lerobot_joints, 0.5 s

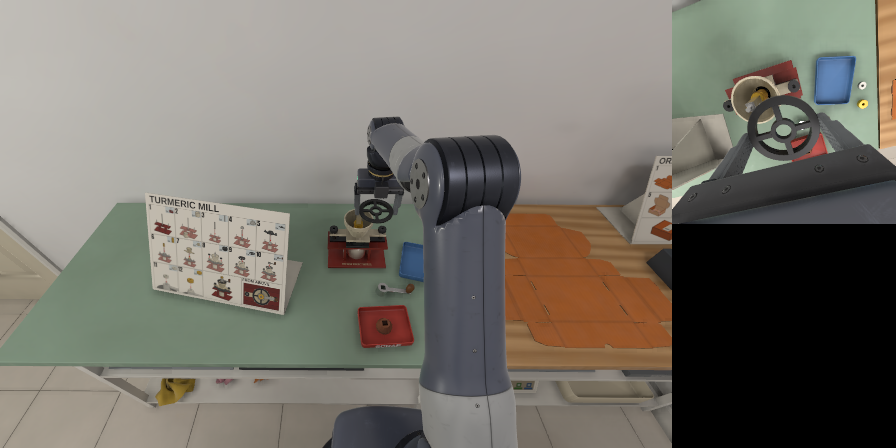R joints -12 47 58 0 76 6, 612 115 243, 0 -1 -100, 10 -99 1, 93. Torso joints 573. Base. Camera 22 163 781, 70 7 -71, 11 -99 0
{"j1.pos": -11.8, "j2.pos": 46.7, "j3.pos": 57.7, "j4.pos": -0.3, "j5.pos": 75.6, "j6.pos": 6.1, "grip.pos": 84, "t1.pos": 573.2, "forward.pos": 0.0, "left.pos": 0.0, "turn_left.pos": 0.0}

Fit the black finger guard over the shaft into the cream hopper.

{"j1.pos": -15.0, "j2.pos": 54.1, "j3.pos": 44.5, "j4.pos": 0.1, "j5.pos": 80.9, "j6.pos": 8.8, "grip.pos": 72, "t1.pos": 573.2, "forward.pos": 0.0, "left.pos": 0.1, "turn_left.pos": 0.0}
